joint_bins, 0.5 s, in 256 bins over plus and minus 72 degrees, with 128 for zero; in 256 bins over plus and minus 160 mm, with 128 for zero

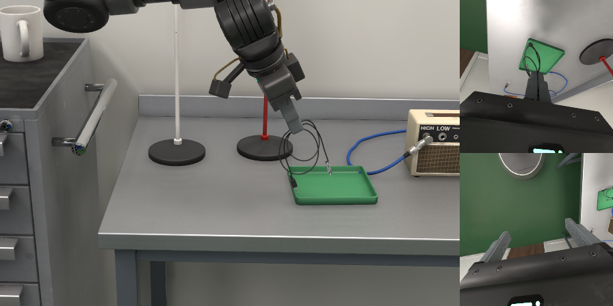R joints 121 -10 -103 88 -72 31 -170, 451 72 468, 0 0 -100, 0 100 0, 110. L joints 12 45 -6 97 -71 -60 95, 497 503 142, 40 24 -88, -24 96 15, 1. Torso joints 917. Camera 402 -658 579, -1 92 -39, 100 1 1

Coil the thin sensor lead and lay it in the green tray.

128 128 128 128 128 128 128 255 144 125 117 102 152 133 101 0 128
